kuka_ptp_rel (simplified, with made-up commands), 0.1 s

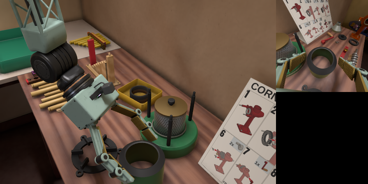R joints 22 49 125 -140 41 -5, 720 -435 871, 37 -61 -70, -85 -52 0, 146. Torso joints 155. Camera 480 -800 1397, 44 69 -58, 84 -54 0

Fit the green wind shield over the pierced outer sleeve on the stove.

GRIP(116.8)
